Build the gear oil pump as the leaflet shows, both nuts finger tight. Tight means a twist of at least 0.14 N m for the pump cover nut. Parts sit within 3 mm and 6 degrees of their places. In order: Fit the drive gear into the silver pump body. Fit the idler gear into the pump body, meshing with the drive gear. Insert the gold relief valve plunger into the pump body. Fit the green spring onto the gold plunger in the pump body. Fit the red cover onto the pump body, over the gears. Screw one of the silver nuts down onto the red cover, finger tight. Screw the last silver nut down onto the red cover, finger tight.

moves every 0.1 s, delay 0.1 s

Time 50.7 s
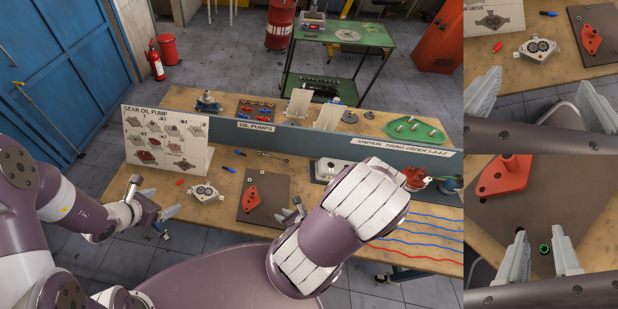C553 R547715336464576554583500556030e574603309 L446660327536573558585500447094e430550280

R500508499
hold
hold
hold
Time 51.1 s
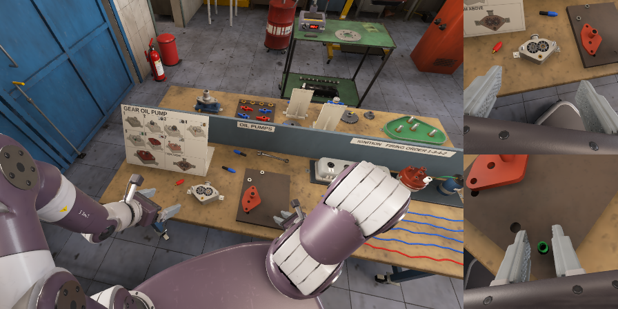C553 R547720336464576554583499555030e575607309 L446660327536573558585500447094e430550280

R500499499500499500477
hold
hold
hold
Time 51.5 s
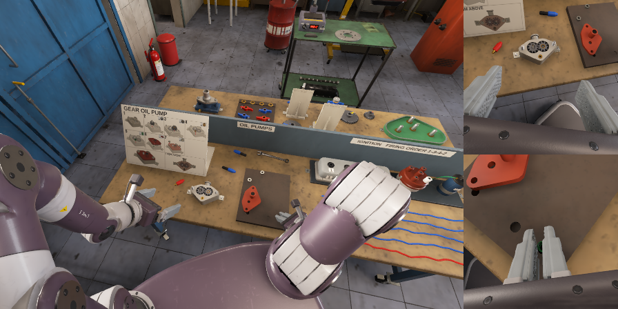C553 R547720336464576554583500556012e575607309 L446660327536573558585500447094e430550280

R499493500
R499481500
R492469501500497500500
R480462504500492500500
R465467508500489501500
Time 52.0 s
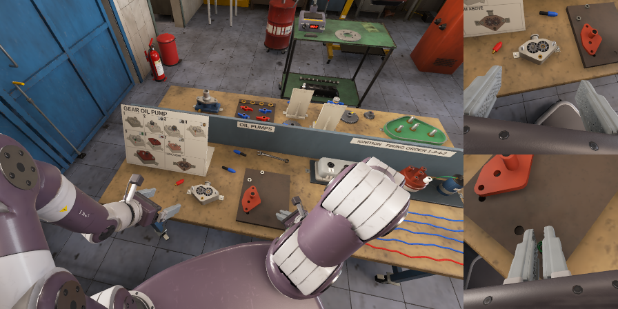C553 R546713336464576553582499557012e573600309 L446660327536573558585500447094e430550280

R452480511500488501500
R444492513500487501500
R441497514501487501500
R441498514501488502500
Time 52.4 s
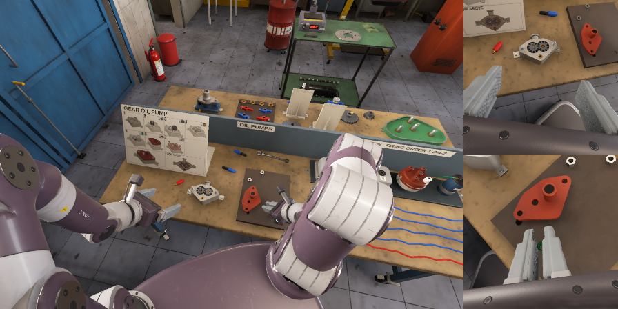C553 R526704341455577545570500571012e552591320 L446660327536573558585501447094e430550280

R442498513500488502500
R443499512500487501500
R442499512500487501500
R442498513501488501500
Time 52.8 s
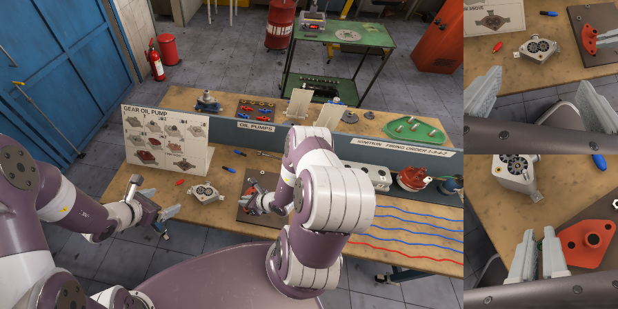C553 R506704346448577537558500581012e537591325 L446660327536573558585500447094e430550280

R443498512500488501500
R443498512500487501500
R444498512500487501500
R448502511500488501500
